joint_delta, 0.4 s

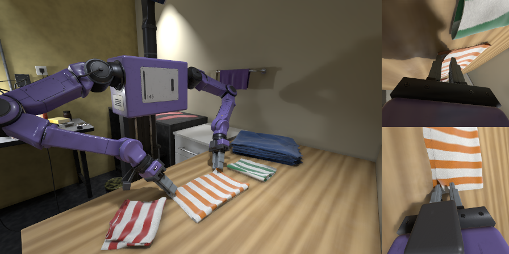R joints 25 71 104 133 -155 -38 -1, 362 -129 847, 44 50 -74, 87 -5 49, 22. L joints 37 72 95 130 -143 -32 -15, 374 135 848, 39 -54 -75, 87 -5 48, 22. Torso joints 829. Base. Camera 806 -462 1230, -69 67 -26, 70 72 1

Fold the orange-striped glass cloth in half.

R540560500584606404516501 L549561498578604406505500 B500500500
